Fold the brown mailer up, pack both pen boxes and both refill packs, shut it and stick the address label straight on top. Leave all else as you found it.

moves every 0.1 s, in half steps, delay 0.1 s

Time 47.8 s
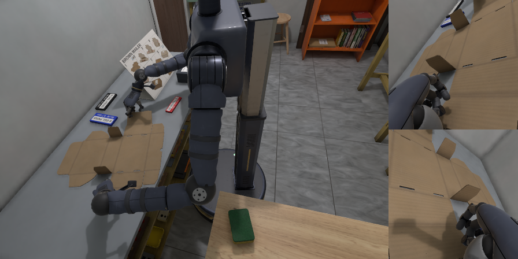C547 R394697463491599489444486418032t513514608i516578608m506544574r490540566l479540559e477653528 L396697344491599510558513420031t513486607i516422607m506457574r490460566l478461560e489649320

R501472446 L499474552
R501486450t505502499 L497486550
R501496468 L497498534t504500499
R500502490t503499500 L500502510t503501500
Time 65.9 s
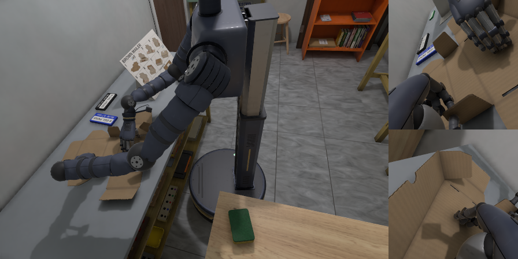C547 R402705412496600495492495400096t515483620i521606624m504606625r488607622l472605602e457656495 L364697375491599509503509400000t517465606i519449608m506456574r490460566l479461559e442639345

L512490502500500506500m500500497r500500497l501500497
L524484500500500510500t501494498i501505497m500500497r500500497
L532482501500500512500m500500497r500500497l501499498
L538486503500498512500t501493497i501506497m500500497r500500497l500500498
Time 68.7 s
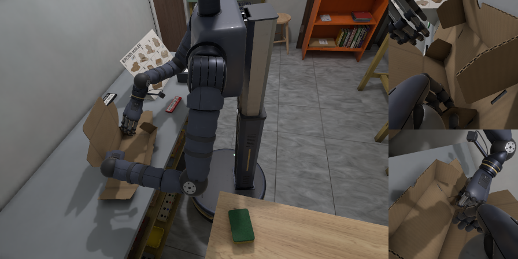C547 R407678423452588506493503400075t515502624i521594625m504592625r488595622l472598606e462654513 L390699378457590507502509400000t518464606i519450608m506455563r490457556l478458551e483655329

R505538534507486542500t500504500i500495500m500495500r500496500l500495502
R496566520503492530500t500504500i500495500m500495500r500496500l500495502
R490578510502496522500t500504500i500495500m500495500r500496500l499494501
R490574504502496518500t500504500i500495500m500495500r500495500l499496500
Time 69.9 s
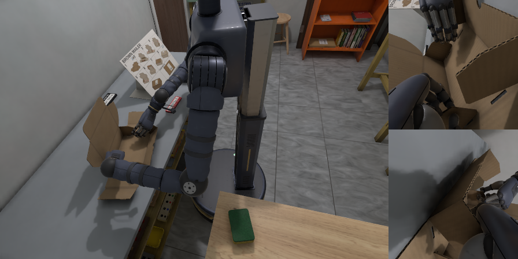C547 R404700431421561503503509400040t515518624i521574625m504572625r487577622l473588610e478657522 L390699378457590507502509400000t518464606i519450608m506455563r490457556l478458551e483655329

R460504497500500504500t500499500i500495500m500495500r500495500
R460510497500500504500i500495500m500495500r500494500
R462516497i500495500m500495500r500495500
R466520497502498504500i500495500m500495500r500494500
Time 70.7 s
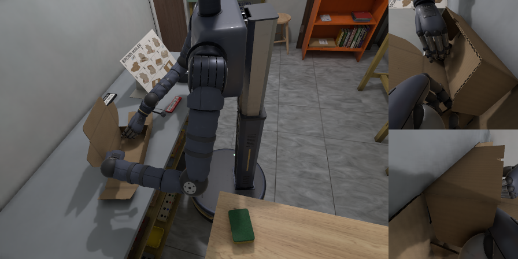C547 R390701429420560503503509400029t515517624i521562625m504560625r487564622l472590609e468656517 L390699378457590507502509400000t518464606i519450608m506455563r490457556l478458551e483655329

Ri500495500m500495500r500494500
Ri500495500m500495500r500494500
Ri500494500m500495500r500494500
Ri500494500r500494500
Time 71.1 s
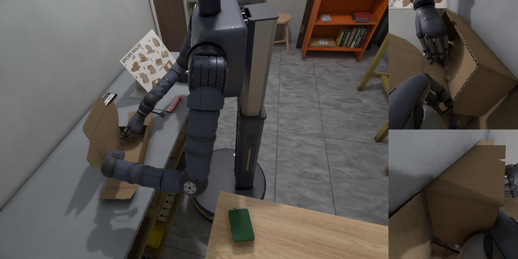C547 R389701429420560503503509400023t515517624i521556626m504554626r487557622l472590609e468656517 L390699378457590507502509400000t517463606i519450608m506455563r490457556l478458551e483655329

Rt501513498i500495497m500498498r500494499
Rt502525495i499491495m500496497l501499500
Rt503532490i499488493m500494496r500498500
Rt502524492i500492496l501499500
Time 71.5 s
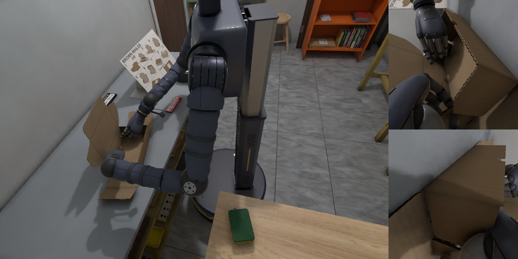C547 R389702429420560503503509400002t516531622i520547622m504549623r487549621l472589609e468656517 L390699378457590507502509400000t517463606i520450608m506455563r490457556l478458551e483655329

Rt501520493i500488495m500494498r500498500l500498501
Ri499486494
Rr500498500
R502516504m501497499l500501500
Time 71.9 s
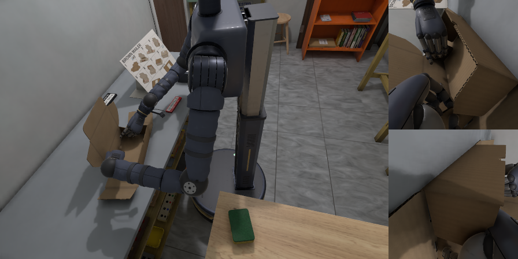C547 R389701429420560503503509400000t516534622i519547623m504545622r488548621l472588610e468656517 L390699378457590507502509400000t517463606i520450608m506455563r490457556l478458551e483655329

Rt501520492
L498502500500500500500
hold
L498502500
hold
Lt501493497i502508494
Lt500497499i500504498
Lt500501500i501500500
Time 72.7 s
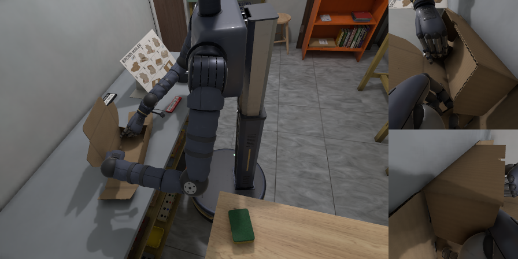C547 R389701429420560503503509400000t517533622i521547624m504545623r488547622l472588610e468656517 L390699378457590507503509400000t517464607i519449608m506455563r490457556l478458551e483655329

Lt500502500i500498500
Lt500503500i500497500
Lt500505501i499496500
Lt500509500i499487500m500502504r500502504l500501503
Lt499515501i498480499m500501505r500501503
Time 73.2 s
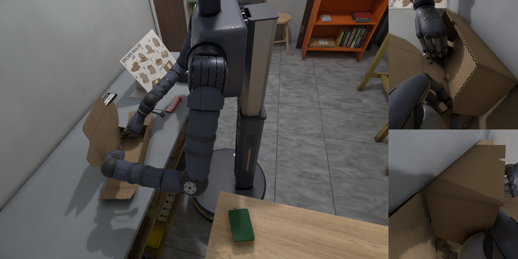C547 R389701429420560503503509400000t517533622i521547624m504545623r488547622l472588610e468656517 L390699378457590507502509400005t517470607i519443608m507455563r490458556l478459551e483655329

Lt498517504i498478499m500501510r500502507l501502506
Lt499511501i498486499r500500504
Lt500504499m500500508r500500503l500500503
Lt500500497m499499508r500500502l500500502
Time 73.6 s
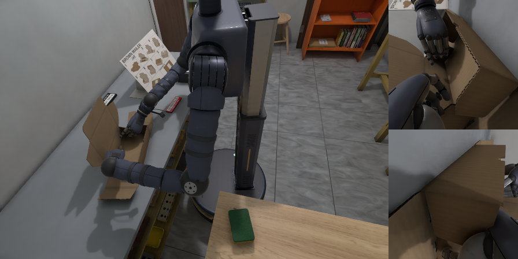C547 R389701429420560503503509400000t517533622i521547624m504545623r488547622l472588610e468656517 L390698378457590507502509400030t516485609i516422607m507456570r490459562l479461557e483655329

Rt501519493i498486493m501497498 Lm499499509r500500502
L494506496m499499509r500500502
L492502492498502498500m500499509r500500502l501500501
L494478488500498490500m500500507
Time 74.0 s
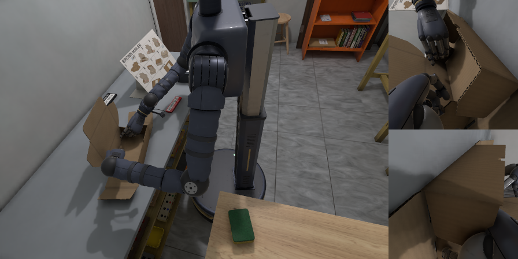C547 R389701429420560503503509400000t517533622i521546624m505544623r488547622l472588610e468656517 L391697378457590508502509400030t516484607i516422607m506456576r490459565l478461559e483655329

L500448482500488484500m500499505r500501501
Rt501521491i498489494 L511432466508478486500m500501497
L521432444516468490500m500501495
L525448422522462498500m500501494
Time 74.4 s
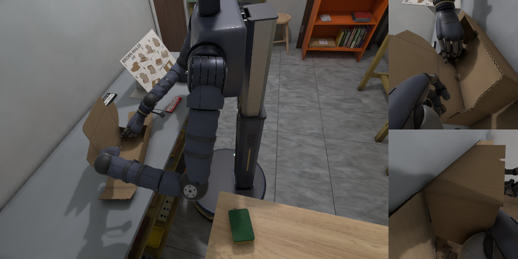C547 R389701429420559503503509400000t517533622i523546623m505544622r488547622l472588610e468656517 L393684370464593507518514403030t516484607i516422607m506456578r490460566l479461559e486650322

L524462410526458508500e592494480
Ri496490495 L515480434520470508500
L506494474
hold
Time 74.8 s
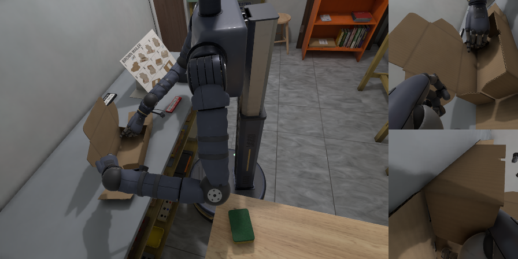C547 R389701429419559503502509400000t518532622i525545623m505544622r488547622l472588610e468656517 L397678357458590512536528411030t516484607i516422607m506456575r490460566l479461559e499649319

L496502500
Ri495492496 L498502498500498500500
hold
L498502500t500501503i500498505m500500502
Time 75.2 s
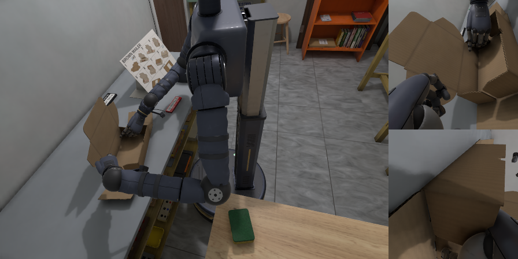C547 R389701429419559503502509400000t518532622i523546624m505544622r488547622l472588610e469656517 L397679357458590511537528411030t516484607i516422607m506456575r490460566l479461559e500649319

Rt501521492i497489494 Lt502507511i500491513m500498517r500501509l500500502
Lt501516515i502481516m498479539r499493535l501502520
Lt499523512i503480511m498456544r495462553l498484543
Rt502520493i502487494m500496498 Lt500520506i505485504m499446532r498438543l493449544
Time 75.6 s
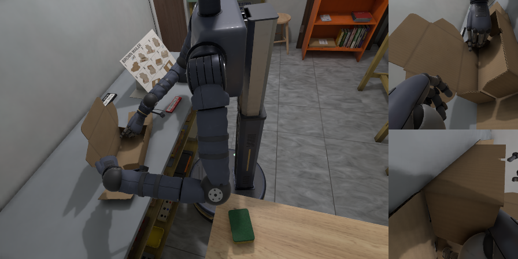C547 R389701429420560503503509400000t516533622i518546623m505545623r488547622l472588610e468656517 L396679357458590511537528411054t517496620i517405623m504447605r489459590l480464572e500649319

Lt499512501m500458511r499443519l491440523
Li502497500m500478501r500472502l495454499
Lt499502500m500491499r500488498l500482494
Ll501493497
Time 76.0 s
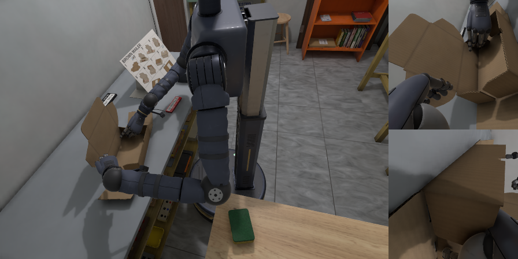C547 R389701429420559503503509400000t516533622i519546624m506545623r488547622l472588610e468656517 L396679357458590511537528411096t516512623i521396625m504395625r487397622l472400604e500649319

L498502498t499498501i500503501m500502500r500501499l500507503
L505512470508496508500t499493502i500505501m500504500r500505500l500513505
L513522434516492518500t499493502m500505500r500506500l500500501
Rt502521492i501489494m499497498 L518530414522488524500t500494501m500505500r500506500l500500501
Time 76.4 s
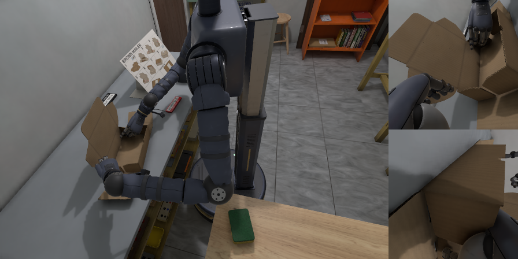C547 R389701429420560503503509400000t516533622i519546624m506545623r488547622l472588610e468656517 L398681350452586515537536414091t515507625i521403627m504398625r487399621l472408608e505650321

L518532410522486524500t500496500m500505500r500506500l500506502
L516536416522486524500i500496498m500505500r500506500l501513503
L513542426524486524500t500497500i500491498m500505500r500506500
L511556458524486522500t500497500m500505500r500506500l500505500
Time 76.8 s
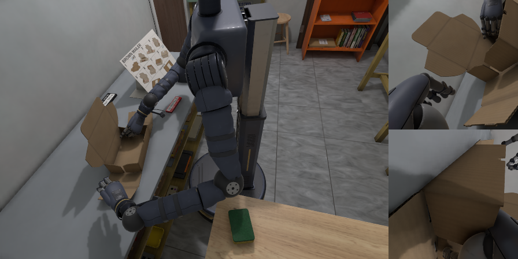C547 R389701429420560503503509400000t515534622i517547623m504545623r488547622l472588610e468656517 L401686334437574522537554425083t515503625i521405627m504404625r487406621l473415609e511655327

L504570496522484518500t500496500m500505500r500506500l500504500
L500554512514488510500m500505500r500506500l500504500
Lt500497500m500505500r500505500l500505500
L500504502t500497500m500505500r500505500l500504500
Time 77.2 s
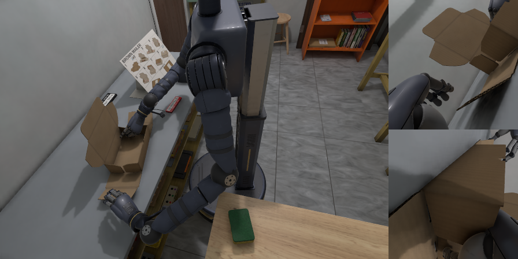C547 R389701429420560503503509400000t515534622i517547623m504545623r488547622l472588610e468656517 L401697332426563525536568437078t514498625i521398626m504411625r487415621l473421609e508662339

Lm500505500r500505500l500504500
Lt501497500m500505500r500505500l500504500
Lt501497500m500505500r500505500l500505500
Lt500497500m500505500r500505500l500505500
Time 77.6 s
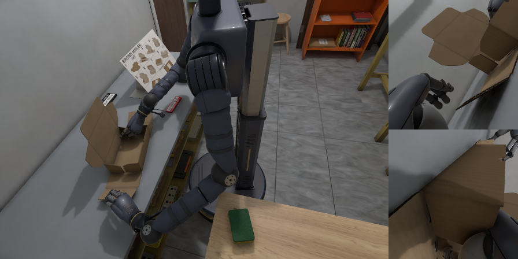C547 R389701429420560503503509400000t515534622i517547623m504545623r488547622l472588610e468656517 L402697332427563525537568436072t515495625i521398626m504416625r488420621l473426609e508662339

L498500500t500497500m500505500r500505500l500505500
Lt500497500m500505500r500505500l500505500
Lt500496500m500505500r500505500l500505500
L498506514m500505500r500505500l500505500
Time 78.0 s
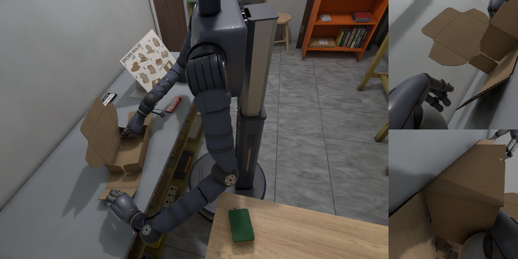C547 R389701429420560503503509400000t515534622i517547623m504545623r488547622l472588610e468656517 L402697332427563525537568436065t515491625i521398626m504423625r488427621l472433609e508662339

Rt501519492 L499514532t500496500m500505500r500504500l500505500
L499520542t500496500m500505500r500504500l500505500
L499520542t500496500m500505500r500504500l500505500
L499516530t502495500m500505500r500504500l500505500
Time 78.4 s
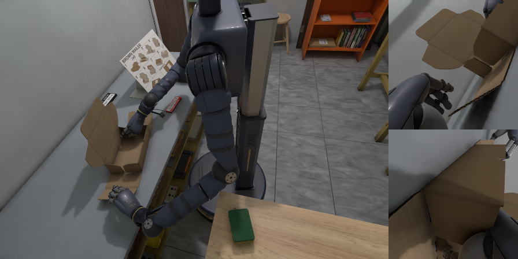C547 R389701429420560503503509400000t515534622i517547623m504545623r488547622l472588610e468656517 L402700338427563525537568436055t513484624i521398625m504429625r488432621l472439609e509663342

Lt503496500m500505500r500504500l500506500
Lt504496501m500505500r500504500l500506500
Lt503497501m500505500r500504500
Lt503497501m500505500r500504500
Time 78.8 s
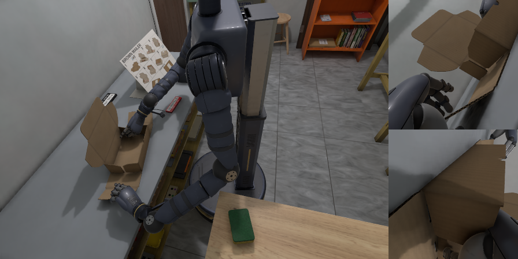C547 R389701429420560503503509400000t515534622i517547623m504545623r488547622l472588610e468656517 L402701341427563525537568436044t513476624i521398625m504435626r488437621l472446609e510664345

Lt502495500m500505500r500504500
Lt501495500m500506500r500504500
Lt501494500m500506500r500504500
Ri502487494m501495497 Lt500495500m500506500r500505500
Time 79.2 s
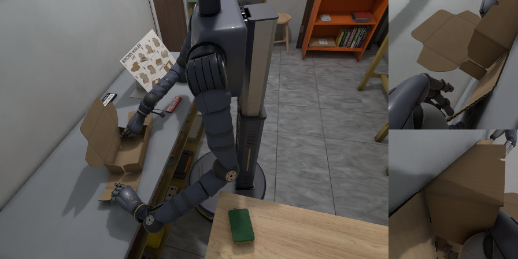C547 R389701429420560503503509400000t515534622i517547623m504545623r488547622l472588610e468656517 L402701341427563525537568436035t515470625i521398625m504442626r488442621l472447609e510664345

Lt500495500m500506500r500505500
Lt500497499i500499500m500502499r500490501l499489501
L498500500t501490497i500503501m500503497r500480500l500476500
L496484506492506494500t502483494i500508502m500506496
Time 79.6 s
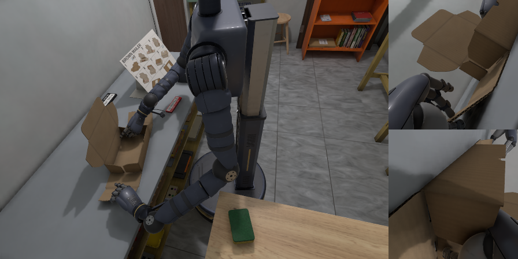C547 R389701429420559503503509400000t516534622i520547624m506545623r488547622l472588610e468656517 L402701341427563525536568436030t515466624i521398626m504443626r487435622l471436610e510664345

L494462514482512488500t501483494i500509502m500508496
L492450520476514486500t500488496i500507502m500509496l501497499
Ri499488494m499496498 L492448524476516484500t500489496m501510496
L491450528476516484500r500501500e497466436
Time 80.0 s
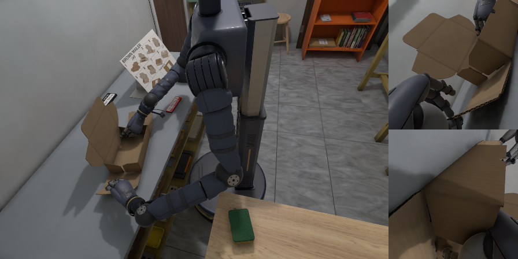C547 R389701429420559503503509400000t516533622i520547624m506545623r488547622l472588610e468656517 L401693344434572523535556425021t516462623i521407628m503444625r487426622l472424609e512661339

L491454534476516486500i500501500
L491458540476516486500
L489460542476516486500
L491466546474516488500
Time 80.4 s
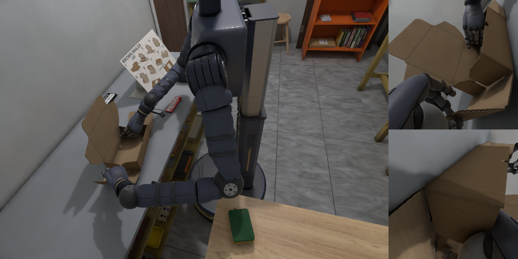C547 R389701429419559503503509400000t517532622i523546624m504543622r488547622l472588610e468656517 L400684352445582515530537412021t515463623i521409628m504445625r488427622l473424609e510654326

Rt501522492i496490495m500499499 L491470550474514490500
L491474552474514490500t501486495m500507497l500501500
L491480552474514490500
L491486548476514492500
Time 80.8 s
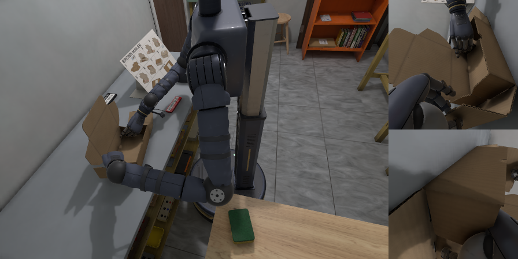C547 R389701429419559503502509400000t518532622i524546624m504543622r488547622l472588610e469656517 L400677363454589502521513403021t515463623i521409628m504445625r488427622l472425609e498648317

L491492544480512492500
L491494542482510494500
L491496542482510494500
L491498528488506496500
